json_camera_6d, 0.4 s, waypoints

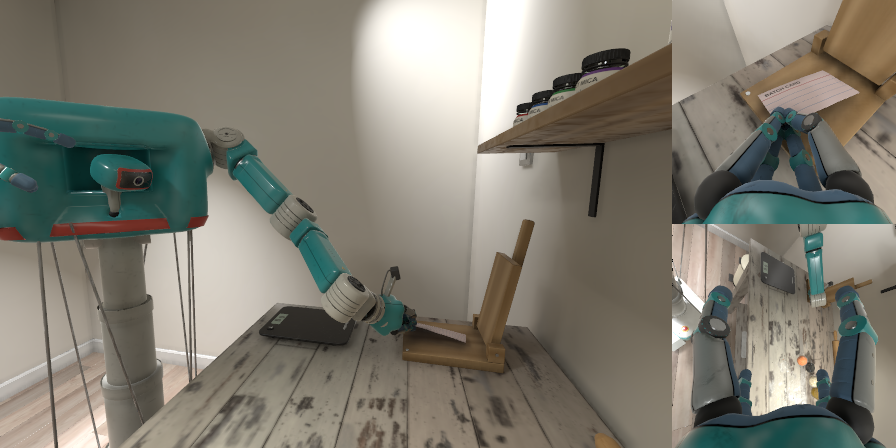R -398 -51 393, 60 51 62, 69 6 -72, 126, tips 0 -73 123, 72 0 123, 0 72 123, -72 0 123. L 166 226 697, 70 41 58, 70 -56 -44, 0, tips 0 6 125, 6 0 128, 0 -6 128, -7 0 128. Camera 1273, 0 -99 -14
{"right": {"position": [-0.398, -0.051, 0.393], "rotation": [0.407, -0.857, 0.316, 0.690, 0.062, -0.721], "gripper": 0.126, "thumb": [0.000, -0.073, 0.123], "index": [0.072, 0.000, 0.123], "middle": [0.000, 0.072, 0.123], "ring": [-0.072, 0.000, 0.123]}, "left": {"position": [0.166, 0.226, 0.697], "rotation": [-0.143, -0.714, 0.685, 0.697, -0.564, -0.442], "gripper": 0.000, "thumb": [0.000, 0.006, 0.125], "index": [0.006, 0.000, 0.128], "middle": [0.000, -0.006, 0.128], "ring": [-0.007, 0.000, 0.128]}}

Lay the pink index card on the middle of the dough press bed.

{"right": {"position": [-0.399, -0.051, 0.393], "rotation": [0.406, -0.857, 0.317, 0.690, 0.061, -0.721], "gripper": 0.126, "thumb": [0.000, -0.073, 0.123], "index": [0.072, 0.000, 0.123], "middle": [0.000, 0.072, 0.123], "ring": [-0.072, 0.000, 0.123]}, "left": {"position": [0.176, 0.237, 0.705], "rotation": [-0.054, -0.636, 0.770, 0.791, -0.498, -0.356], "gripper": 0.043, "thumb": [0.000, 0.028, 0.123], "index": [0.031, 0.000, 0.123], "middle": [0.000, -0.031, 0.123], "ring": [-0.030, 0.000, 0.123]}}
